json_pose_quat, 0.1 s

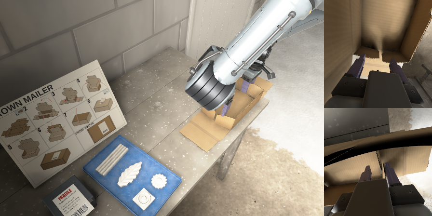R 204 -73 828, 0 0 -100, 0 -100 0, 43. L 217 175 867, 0 0 -100, -100 3 0, 72. Base. Camera -89 857 1630, 45 -50 -74, -72 -69 3
{"right": {"position": [0.204, -0.073, 0.828], "rotation": [0.001, -1.000, 0.002, -0.001], "gripper": 0.043}, "left": {"position": [0.217, 0.175, 0.867], "rotation": [0.001, -0.695, 0.719, -0.002], "gripper": 0.072}, "base": [0.000, 0.000, 0.000]}

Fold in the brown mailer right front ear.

{"right": {"position": [0.206, -0.080, 0.808], "rotation": [0.000, -1.000, 0.002, -0.001], "gripper": 0.026}, "left": {"position": [0.213, 0.174, 0.862], "rotation": [-0.003, -0.697, 0.717, 0.000], "gripper": 0.073}}
